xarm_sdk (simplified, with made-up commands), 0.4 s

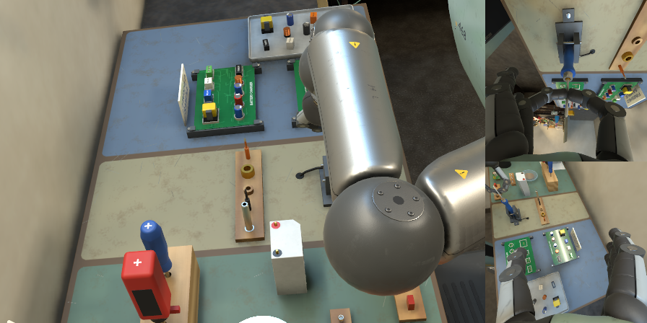R 476 -393 1140, 36 65 -67, 93 -33 17, 126, tips 0 -75 145, 23 74 147, 0 74 147, -23 74 147. L 336 -18 970, -10 -44 -89, 98 -21 -1, 0, tips 0 10 129, 23 -80 144, 0 -5 131, -23 -80 144. Camera 454 727 1692, 4 -70 -72, -99 8 -13
right.set_servo_cartesian([476.2, -393.2, 1139.6, 165.4, -46.4, 80.9])
right.set_gripper_position(850)
right.move_thumb(0.0, -75.3, 145.1)
right.move_index(23.0, 73.6, 146.7)
right.move_middle(0.0, 73.6, 146.7)
right.move_ring(-23.0, 73.6, 146.7)
left.set_servo_cartesian([335.8, -18.1, 970.2, -179.3, 27.2, 78.4])
left.set_gripper_position(0)
left.move_thumb(0.0, 10.3, 129.2)
left.move_index(23.0, -79.5, 144.2)
left.move_middle(0.0, -5.0, 131.0)
left.move_ring(-23.0, -79.5, 144.1)

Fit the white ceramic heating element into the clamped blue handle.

right.set_servo_cartesian([476.0, -393.2, 1139.6, 165.3, -46.3, 81.0])
left.set_servo_cartesian([336.2, -17.9, 965.6, -179.3, 27.2, 78.4])
left.move_thumb(0.0, 1.3, 124.1)
left.move_index(23.0, -78.7, 144.6)
left.move_middle(0.0, 8.9, 121.9)
left.move_ring(-23.0, -78.7, 144.5)
